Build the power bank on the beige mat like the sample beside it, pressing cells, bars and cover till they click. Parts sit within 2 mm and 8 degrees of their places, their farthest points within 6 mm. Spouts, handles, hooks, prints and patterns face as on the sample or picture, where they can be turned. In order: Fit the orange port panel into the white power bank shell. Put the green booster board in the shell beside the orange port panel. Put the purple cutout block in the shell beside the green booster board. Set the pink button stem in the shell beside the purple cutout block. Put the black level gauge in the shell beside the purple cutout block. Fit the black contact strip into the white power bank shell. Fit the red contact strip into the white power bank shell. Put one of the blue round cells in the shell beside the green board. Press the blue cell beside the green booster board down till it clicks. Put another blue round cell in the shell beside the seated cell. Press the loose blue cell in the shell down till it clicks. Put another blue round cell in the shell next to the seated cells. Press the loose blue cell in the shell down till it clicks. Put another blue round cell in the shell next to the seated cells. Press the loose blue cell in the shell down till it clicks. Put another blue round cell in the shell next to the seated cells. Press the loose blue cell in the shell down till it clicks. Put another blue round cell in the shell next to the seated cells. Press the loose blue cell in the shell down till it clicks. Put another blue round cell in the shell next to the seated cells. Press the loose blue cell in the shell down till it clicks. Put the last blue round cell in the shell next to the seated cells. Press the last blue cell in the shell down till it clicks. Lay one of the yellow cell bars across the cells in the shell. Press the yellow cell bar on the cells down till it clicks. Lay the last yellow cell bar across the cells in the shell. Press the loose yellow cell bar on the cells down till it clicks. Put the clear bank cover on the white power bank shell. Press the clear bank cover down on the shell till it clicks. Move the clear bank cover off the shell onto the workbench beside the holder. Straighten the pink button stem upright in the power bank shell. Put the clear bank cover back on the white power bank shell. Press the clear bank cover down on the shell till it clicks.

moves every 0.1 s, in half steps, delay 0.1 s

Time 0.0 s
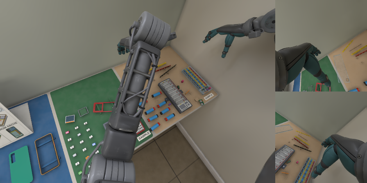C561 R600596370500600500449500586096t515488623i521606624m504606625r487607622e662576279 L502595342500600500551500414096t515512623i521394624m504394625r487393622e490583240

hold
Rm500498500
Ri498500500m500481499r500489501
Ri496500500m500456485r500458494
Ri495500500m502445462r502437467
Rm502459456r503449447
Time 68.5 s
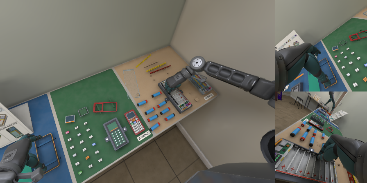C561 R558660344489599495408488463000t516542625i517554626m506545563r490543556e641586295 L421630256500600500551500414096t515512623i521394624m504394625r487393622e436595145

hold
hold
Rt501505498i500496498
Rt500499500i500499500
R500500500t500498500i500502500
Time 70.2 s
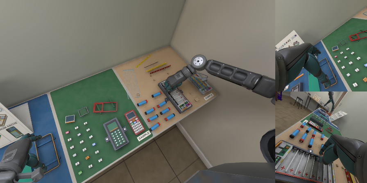C561 R558656343489599495408488463004t515533625i516561626m506543574r490540566e642584296 L421630256500600500551500414096t515512623i521394624m504394625r487393622e436595145

R500500500
hold
R500496513500510500500t500499500
R495492530501530498500
R491492548501548498500
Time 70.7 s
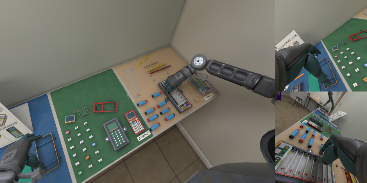C561 R558656345489599496406488468004t515533625i516561626m506543574r490540566e642583296 L421630256500600500551500414096t515512623i521394624m504394625r487393622e436595145

R488496562501562498500
R487498570500568500500
R485500574500570500500
R485500574501572498500
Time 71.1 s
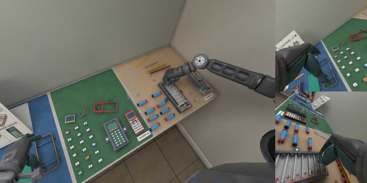C561 R556655359489599500401489513005t515532625i516561626m506543574r490540566e643583296 L421630256500600500551500414096t515512623i521394624m504394625r487393622e436595145

R483500573501572498500
R482500572503570499500
R481500574503570499500
R482500572501570498500
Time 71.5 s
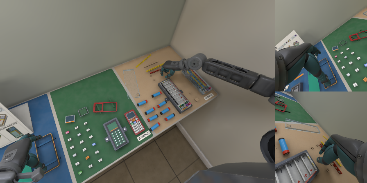C561 R552655375492600505421490561005t515532625i516561626m506543574r490540566e637589297 L421630256500600500551500414096t515512623i521394624m504394625r487393622e436595145

R483500573501570498500
R488506562501562498500
R490516543501550498500
R495518524501534498500
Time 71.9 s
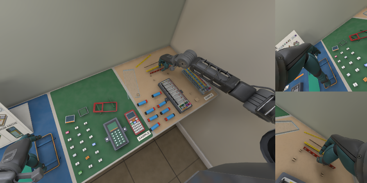C561 R550656390495600508461491592005t515532625i516561626m506543574r490540566e623603295 L421630256500600500551500414096t515512623i521394624m504394625r487393622e436595145

R498512510
hold
hold
R501500498500500500500
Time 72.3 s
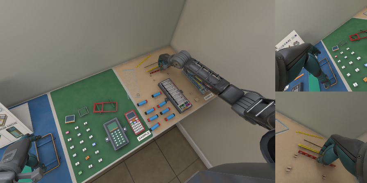C561 R549658391496600508467491594005t515532625i516561626m506543574r490540566e620605295 L421630256500600500551500414096t515512623i521394624m504394625r487393622e436595145

R501506498
R500518500
R500524500
R500524500
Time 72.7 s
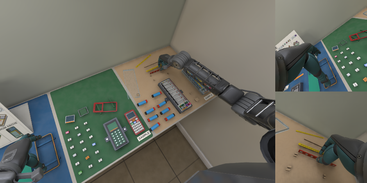C561 R549660391496600508467491594005t515532625i516561626m506543574r490540566e619606294 L421630256500600500551500414096t515512623i521394624m504394625r487393622e436595145

R500518500
hold
R500500500
hold
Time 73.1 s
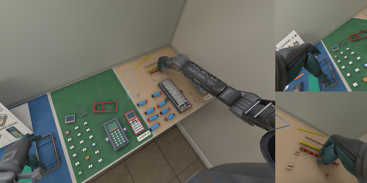C561 R549663391496600508467491594005t515532625i516561626m506543574r490540566e618607294 L421630256500600500551500414096t515512623i521394624m504394625r487393622e436595145

hold
Rt499506500i500494500
hold
Rt500506500i501493500
Rt500506499i501494499
Rt500505500
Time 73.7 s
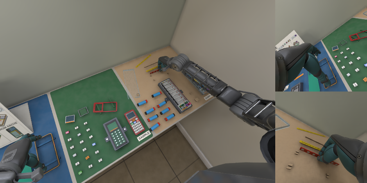C561 R549663391496600508467491594000t515538625i516555626m506543574r490540566e618607294 L421630256500600500551500414096t515512623i521394624m504394625r487393622e436595145

Rt501504499i501495498
Rt501508497i501491497m500500497r500500497
Rt501508496i501490496
Rt501509497m500500497r500500497
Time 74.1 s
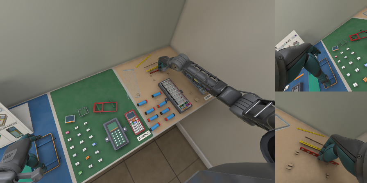C561 R549663391496600508467491594000t515540624i516553626m506543573r490540565e618607294 L421630256500600500551500414096t515512623i521394624m504394625r487393622e436595145

R500496500m500500497r500500497
R500486500i501491497m500500497
R502470494501514498500m500500497r500500497
R506448485502540494500
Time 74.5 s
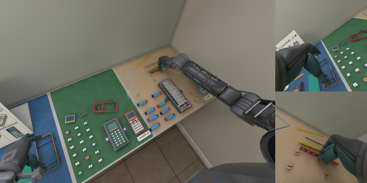C561 R550661391497600508468491594000t515540624i516552626m506543569r490540561e618607294 L421630256500600500551500414096t515512623i521394624m504394625r487393622e436595145

R515444465503560493500m500500497r500501497
R529454445502572490500
R541470430500576489500
R543486424500576489500m500500497r500501498
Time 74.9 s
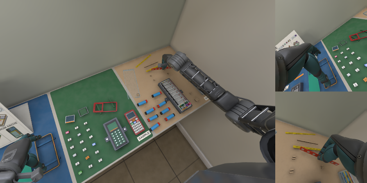C561 R556650380507599508519490598000t515540624i516552626m506543566r490541558e612614285 L421630256500600500551500414096t515512623i521394624m504394625r487393622e436595145

R544496422498576489500
R546500421495578490500e458522469
R548498424495578490500m500501499r500501499
R547500426495576490500e444522466
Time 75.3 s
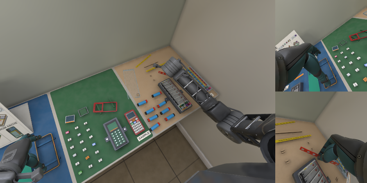C561 R566649363515599500567490573000t515540624i516552626m506544563r490542556e604619278 L421630256500600500551500414096t515512623i521394624m504394625r487393622e436594145

R539508436495568492500e434524460
R526522452494554493500e423522461
R516522474495536496500e434514471
R506514489e463506486
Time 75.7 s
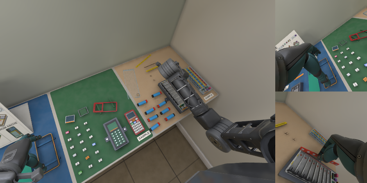C561 R572652353517598490589489543000t515540624i516552626m506544563r490543556e590623270 L421630256500600500551500414096t515512623i521394624m504394625r487393622e436595145

R503504499499504497500
hold
hold
R499500497498500499500
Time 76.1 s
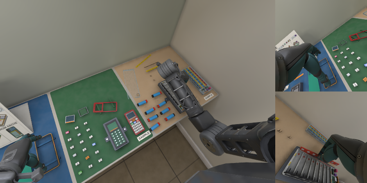C561 R572653352517598489591488540000t515540624i516552626m506544563r490543556e588624269 L421630256500600500551500414096t515512623i521394624m504394625r487393622e436595145

R499502497496502499500e486500497
R499506497e485502494
R498508499
R504508501
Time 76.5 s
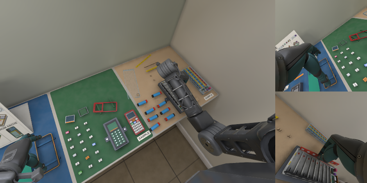C561 R572654351518598487591489539000t515540624i516552626m506544563r490543556e586624269 L421630256500600500551500414096t515512623i521394624m504394625r487393622e436595145

R507504503502500501500
R504510500511500506500
R502516494519500511500
R501518492520500514500
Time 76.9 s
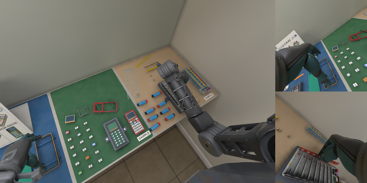C561 R573656352515599492592489539000t515540624i516552626m506544563r490543556e587624265 L421630256500600500551500414096t515512623i521394624m504394625r487393622e436595145

R502516494515500510500
R501512498511500506500
R501510498507500503500
R501506498
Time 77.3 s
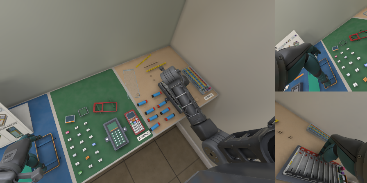C561 R573659351509600503592491537000t515540624i516552626m506544563r490543556e589624259 L421630256500600500551500414096t515512623i521394624m504394625r487393622e436595145

hold
hold
hold
Ri501492498m500501500
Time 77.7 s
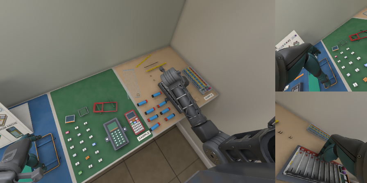C561 R573660351509600503592491537000t515540624i516552626m506544563r490543556e589624259 L421630256500600500551500414096t515512623i521394624m504394625r487393622e436595145

Rt501504499i501497499
Rt500499500i500501500m500499500
Rt500497500i500502500m500499500
Rt500495500i499504500
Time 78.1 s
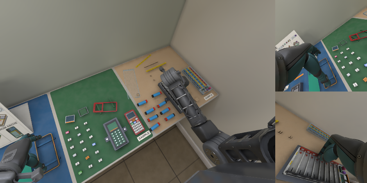C561 R573660351509600503592491537000t515539625i517553626m506544563r490543556e589624259 L421630256500600500551500414096t515512623i521394624m504394625r487393622e436595145

Rt500493500i499508500m500499503r500499503
Rt500496500m500499507r500499505
Ri499504500m500500505r500499506
Ri500501500m500500503r500499506
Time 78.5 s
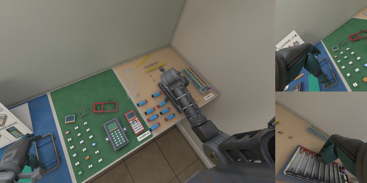C561 R573660351509600503592491537004t515533625i516561626m507543568r490542560e589624259 L421630256500600500551500414096t515512623i521394624m504394625r487393622e436595145

Rm500500502r500499505
Rr500499504
R500490500m500500502
R500480500m500500502
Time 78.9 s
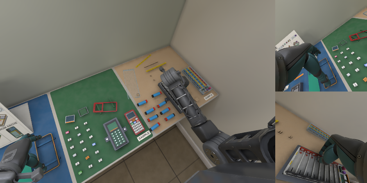C561 R573659351509600503592491537004t515533625i516561626m507543570r490540565e589624259 L421630256500600500551500414096t515512623i521394624m504394625r487393622e436595145

R499480502m500500502
Rm500500502
R500498500m500500502
hold
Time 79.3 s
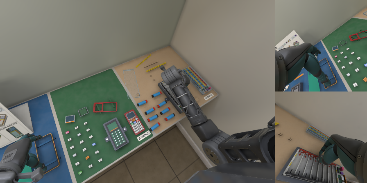C561 R573656351509600503592491537004t515533625i516561626m507543573r490540566e589624259 L421630256500600500551500414096t515512623i521394624m504394625r487393622e436595145

Rt500499500i499501500m500501501
R493496489499484502500t500493500i499507500
R485492473499464502500
R478494456499446502500e582486458
R469498446497432501500e602476457
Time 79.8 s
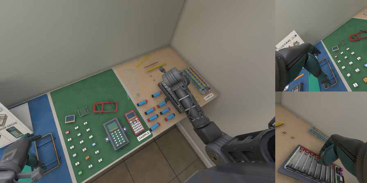C561 R571655347507600505585491553013t515527625i515567626m507544574r490540566e598623253 L421630256500600500551500414096t515512623i521394624m504394625r487393622e436595145

R469500441497426501500e603466453
R466500438497426501500e599458458
R464500437497428501500e597452468
R465500440499428504500e596446483
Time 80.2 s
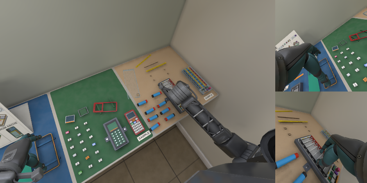C561 R564655335505600506545492589015t515526625i515567626m507544574r490540566e619615245 L421630256500600500551500414096t515512623i521394624m504394625r487393622e436594145

R467500441497428503500e596440495
R469500439497428501500e592436511
R469502441497428501500
R470506444497430501500
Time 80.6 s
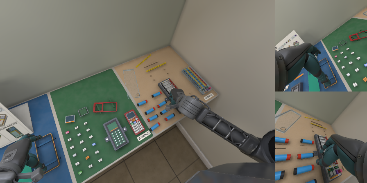C561 R556655322501600507494494600015t515526625i515567626m507544574r490540566e638602247 L421630256500600500551500414096t515512623i521394624m504394625r487393622e436595145

R477514459499440502500
R486522475499452502500
R493520489497470501500
R499510497
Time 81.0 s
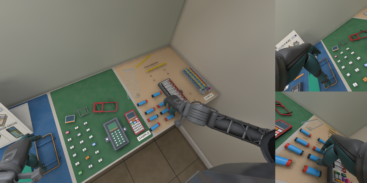C561 R552659314498600505453494588015t515526625i515567626m507544574r490540566e647593255 L421630256500600500551500414096t515512623i521394624m504394625r487393622e436595145

hold
hold
R501510503
R501522503
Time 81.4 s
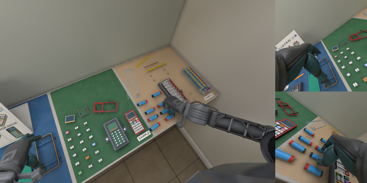C561 R552660314498600505452495588015t515526625i515567626m507544574r490540566e647593255 L421630256500600500551500414096t515512623i521394624m504394625r487393622e436595145

R500524500502500501500
R500520500e494506498
R500512500e497502501
Re499502502
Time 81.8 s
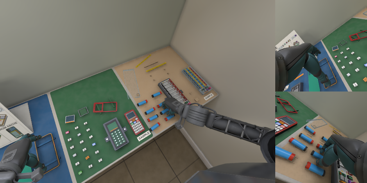C561 R552664315498600506452494588015t515526625i515567626m507544574r490540566e646594255 L421630256500600500551500414096t515512623i521394624m504394625r487393622e436595145

hold
hold
Rt500506500i500493500
hold
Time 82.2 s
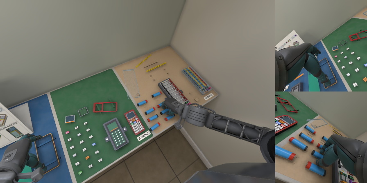C561 R552664315498600506452494588015t515526625i515567626m507544574r490540566e646594255 L421630256500600500551500414096t515512623i521394624m504394625r487393622e436595145

Rt501506500i501493500
Rt500505500i501493500
Rt501504499i501494499
Rt501510497i502489496m500500498r500500498
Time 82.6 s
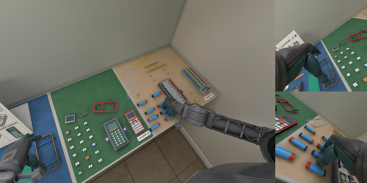C561 R552664315498600506452494588006t515531625i515560627m507544574r490540566e646594255 L421630256500600500551500414096t515512623i521394624m504394625r487393622e436595145

Rt502516494i503483493m500500497r500500497
Rt502518494i503483493m500500497
Rt502519494i503482494m500500497r500500497
Ri503482493m500500497r500500497
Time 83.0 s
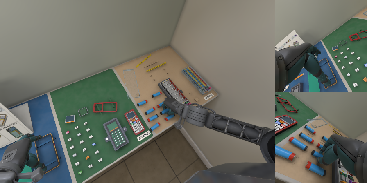C561 R552664315498600506452494588005t515532624i516559626m507544571r490540563e646594255 L421630256500600500551500414096t515512623i521394624m504394625r487393622e436595145

Rm500500497
Rm500500497r500500497
hold
Rt502518494m500500497r500501497
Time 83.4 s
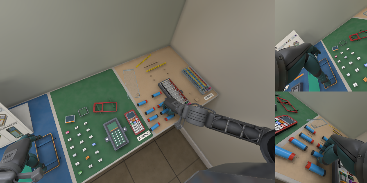C561 R552664315498600506452494588005t515532624i517559626m507544567r490540560e646594255 L421630256500600500551500414096t515512623i521394624m504394625r487393622e436595145

R500492500
R504478501m500500497r500501498
R526454516495500496500
R553436535489500494500
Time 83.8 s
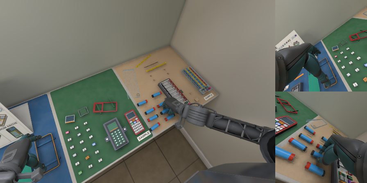C561 R552661315498600505453495588005t515532624i517559626m507544564r490542557e649591257 L421630256500600500551500414096t515512623i521394624m504394625r487393622e436595145

R584452555488500493500m500501499r500501499
R599480561488500493500
R587502554489500494500
R562512540493500495500e509470503
